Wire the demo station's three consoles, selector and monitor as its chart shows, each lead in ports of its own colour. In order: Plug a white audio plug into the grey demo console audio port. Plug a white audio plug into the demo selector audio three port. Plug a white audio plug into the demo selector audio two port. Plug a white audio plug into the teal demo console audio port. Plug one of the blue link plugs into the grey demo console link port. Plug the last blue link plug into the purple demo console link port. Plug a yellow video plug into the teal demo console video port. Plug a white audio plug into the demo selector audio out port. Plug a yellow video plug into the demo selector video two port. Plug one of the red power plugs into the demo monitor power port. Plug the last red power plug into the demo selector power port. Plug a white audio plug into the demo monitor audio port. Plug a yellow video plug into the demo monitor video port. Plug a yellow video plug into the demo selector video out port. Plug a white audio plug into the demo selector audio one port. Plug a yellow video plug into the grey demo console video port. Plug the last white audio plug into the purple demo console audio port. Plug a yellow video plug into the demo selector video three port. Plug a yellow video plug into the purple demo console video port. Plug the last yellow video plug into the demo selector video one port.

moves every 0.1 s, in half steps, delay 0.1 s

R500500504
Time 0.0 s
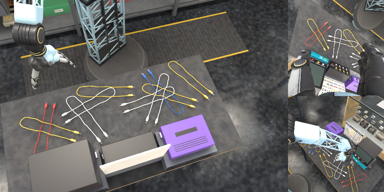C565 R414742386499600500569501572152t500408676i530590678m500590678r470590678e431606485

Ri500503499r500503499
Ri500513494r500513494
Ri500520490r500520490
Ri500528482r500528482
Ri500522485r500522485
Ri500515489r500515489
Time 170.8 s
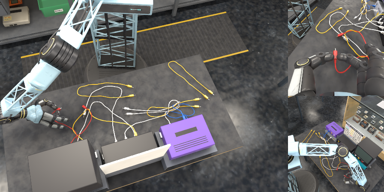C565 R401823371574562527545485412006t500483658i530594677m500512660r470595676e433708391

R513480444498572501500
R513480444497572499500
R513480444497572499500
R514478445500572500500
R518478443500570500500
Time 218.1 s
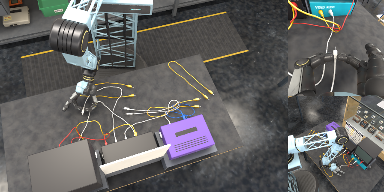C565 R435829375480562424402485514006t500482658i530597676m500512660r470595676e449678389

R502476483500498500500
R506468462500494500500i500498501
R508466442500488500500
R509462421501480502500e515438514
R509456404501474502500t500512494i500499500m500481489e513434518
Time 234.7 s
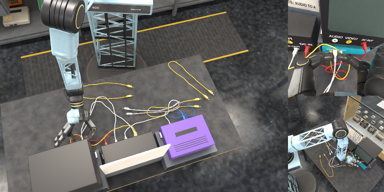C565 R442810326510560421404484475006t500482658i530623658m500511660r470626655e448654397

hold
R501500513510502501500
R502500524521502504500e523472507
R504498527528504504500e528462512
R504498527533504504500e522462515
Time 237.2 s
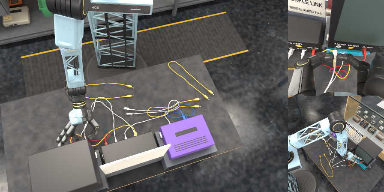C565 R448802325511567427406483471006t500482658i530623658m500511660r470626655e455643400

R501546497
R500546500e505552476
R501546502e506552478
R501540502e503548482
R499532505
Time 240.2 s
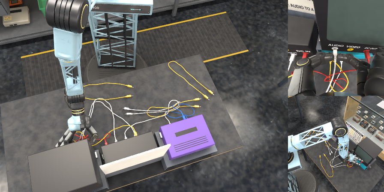C565 R444810318510563423405484474006t500482658i530623658m500511660r470626655e452653396

hold
R503502494
R503502489
R505502485
R506504483
R507502480
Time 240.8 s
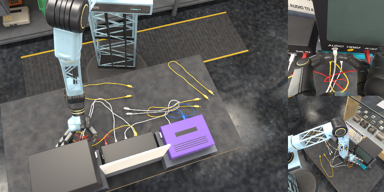C565 R445810318510563423405484474006t500482658i530623658m500512660r470626655e452653396

hold
R504502486
hold
R502502492e510512494
R501500497
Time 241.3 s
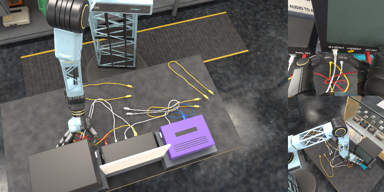C565 R445810317510563423405484474006t500482658i530623658m500512660r470626655e452654396

R500500500
R499498503
hold
R499500503
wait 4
R498498504
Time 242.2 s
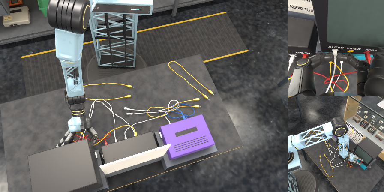C565 R445810317510563423405484474006t500482658i530623658m500511660r470626655e453653396

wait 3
R498500504500502500500t500518489i500501499m500474482
R498498504499502498500t500506497m500490495
Rt500499500i500501500m500499500
R498500504500500500500m500501500
Rt500500499i500501499
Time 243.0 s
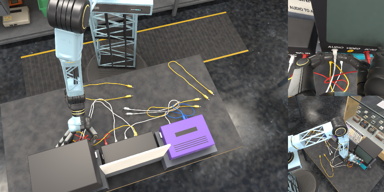C565 R445809317510562423404484475007t500481659i530623659m500512661r470626655e453653396

R501498506t500500499m500500499
R498488517t500498499m500502499
R498478532500496500500t500494499m500508499
R505476553500492500500t500491499i500503498m500512499r500499501
R516482574500488500500t500493500i500503497m500510500
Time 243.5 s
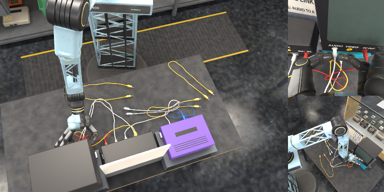C565 R444807320510563423405484474013t500478658i530621660m500515660r470626655e452650397

R531498593500480500500t500497500e492496502
R544514607499474498500r500499501e488512495
R551526611499468498500t500501500e485526490
R552530613499464498500e481534488
R553530615499462498500e482538485
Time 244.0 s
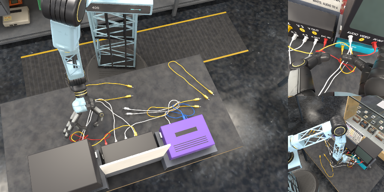C565 R453807345524563426411483457029t500473658i530624657m500525660r470625657e450648399

R553530615501460497500e486542485
R552530613501458497500
R554530612501456497500
R554532612501458497500
R554532612501458497500e505554481
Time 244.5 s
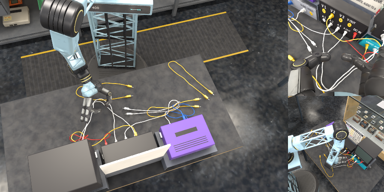C565 R468814375549563439432483428028t500473658i530624657m500525660r470625657e447658395

R554532612501460497500e516556479
R555530614501460497500e520556479
R555530614502464499500e519554482
R553530610502468499500e527558482
R551534600503474498500e529562483
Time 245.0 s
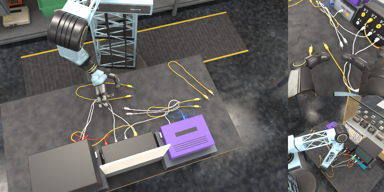C565 R483822404567563460461484409028t500473658i530624657m500525660r470625657e449672390

R547536581502480499500e526560485
R539538551502486499500e526556489
R530538527502492499500
R518524510
R505510504500498500500
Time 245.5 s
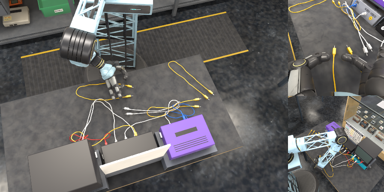C565 R494831422573562472476485404028t500473658i530624657m500525660r470625657e455688387

hold
hold
hold
hold
R519516493500504500500t500503500m500497500
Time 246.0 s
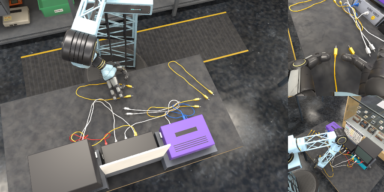C565 R495832422573562473477485404028t500473658i530624657m500525660r470625657e456689387

R533532485500508500500t500505500m500495500
R526534489
R508524498t500504500m500495500
R499518503t500503500m500495500
R499514503t500503500m500495500
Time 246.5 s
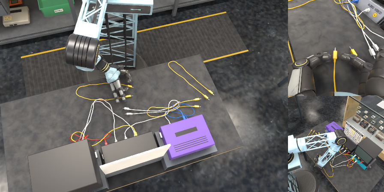C565 R500838420572562470473485405019t500478658i530624657m500520660r470625657e458694386

R501508502t500503500m500495500
Rt500504500m500495500
Rt500504500m500495500
Rt500499500m500499500
Rt500507495i500497503m500487492r500498502
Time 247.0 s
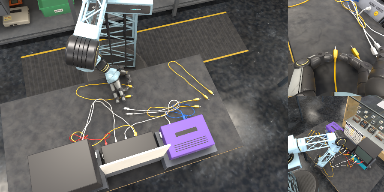C565 R500839420572562470473486405009t500481658i530624657m500514660r470625657e457696386

Rt500514491i500493506m500476483r500494505
Rt500521486i500493506m500469475r500491508
Rt500518489i500492506m500473481r500491507
R499496503t500520487i500492506m500471478
R499486503i500492506r500492506
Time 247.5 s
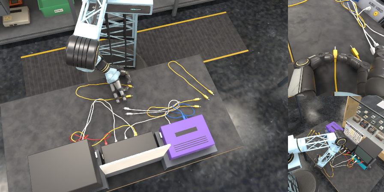C565 R500839420572562470473485405006t500482657i530617663m500512659r470621661e457696386

R501474502t500519487i500492505m500470478r500492506
R501466502t500518488i500492505m500472479r500492505e508460502
R499464503t500515491i500492505m500476484r500492505e511460503
R499466503t500512493i500492505m500481488r500492505
R501478502t500508495i500492505m500486492r500492505
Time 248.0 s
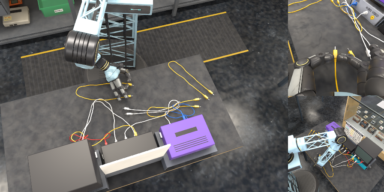C565 R500832420572563470473485405006t500482657i530605671m500512659r470608669e458688386

Ri500494503r500492505
Ri500497501r500493504
hold
Ri500499500m500487492r500499500
hold
